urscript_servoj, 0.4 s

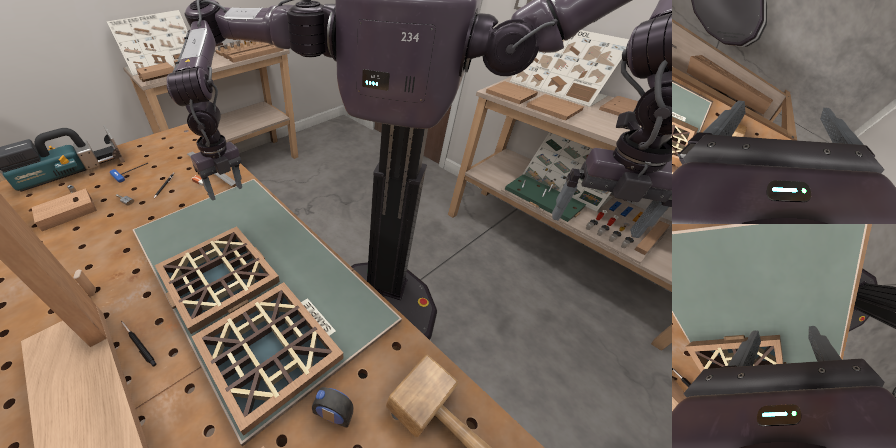R joints 90 93 -105 123 -77 -8 58, 319 -393 127, 0 0 -100, -87 49 0, 69. L joints 13 129 -19 124 -65 29 120, 329 432 291, 0 0 -100, 0 100 0, 110. Torso joints 879. Base. Camera 906 192 702, -67 -29 -68, -38 92 -2
servoj([1.5708, 1.6283, -1.8271, 2.1455, -1.3526, -0.1398, 1.0153]) # right
rq_move(94) # right
servoj([0.2273, 2.2497, -0.3315, 2.1689, -1.1308, 0.5099, 2.0898]) # left
rq_move(0) # left
set_torso([0.879])
set_base([0.000, 0.000, 0.0000])

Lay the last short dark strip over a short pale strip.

servoj([1.5695, 1.6342, -1.8266, 2.1500, -1.3533, -0.1411, 1.0140]) # right
servoj([0.2291, 2.2499, -0.3327, 2.1698, -1.1308, 0.5097, 2.0897]) # left
set_base([0.000, 0.000, -0.0003])
